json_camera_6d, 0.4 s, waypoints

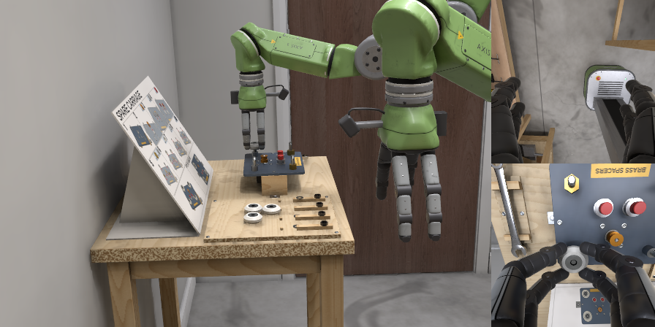R 22 -52 1586, 5 95 30, -2 30 -95, 15, tips 19 -14 145, 18 16 146, -18 15 145, -18 -13 145. L 219 63 858, 5 95 30, 1 -30 95, 126, tips 18 74 147, 18 -74 147, -18 -74 147, -18 74 147. Base. Camera 1336, -5 -95 -30
{"right": {"position": [0.022, -0.052, 1.586], "rotation": [0.998, -0.043, -0.035, -0.021, 0.301, -0.953], "gripper": 0.015, "thumb": [0.019, -0.014, 0.145], "index": [0.018, 0.016, 0.146], "middle": [-0.018, 0.015, 0.145], "ring": [-0.018, -0.013, 0.145]}, "left": {"position": [0.219, 0.063, 0.858], "rotation": [-0.999, 0.046, 0.021, 0.007, -0.298, 0.955], "gripper": 0.126, "thumb": [0.018, 0.074, 0.147], "index": [0.018, -0.074, 0.147], "middle": [-0.018, -0.074, 0.147], "ring": [-0.018, 0.074, 0.147]}, "base": [0.000, 0.000, 0.000]}

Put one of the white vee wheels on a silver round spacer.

{"right": {"position": [0.023, -0.044, 1.588], "rotation": [0.998, -0.036, -0.043, -0.030, 0.299, -0.954], "gripper": 0.000, "thumb": [0.018, -0.009, 0.143], "index": [0.019, 0.008, 0.143], "middle": [-0.017, 0.007, 0.143], "ring": [-0.017, -0.006, 0.142]}, "left": {"position": [0.219, 0.063, 0.858], "rotation": [-0.999, 0.046, 0.021, 0.007, -0.298, 0.954], "gripper": 0.126, "thumb": [0.018, 0.074, 0.147], "index": [0.018, -0.074, 0.147], "middle": [-0.018, -0.074, 0.147], "ring": [-0.018, 0.074, 0.147]}, "base": [0.000, 0.000, 0.001]}
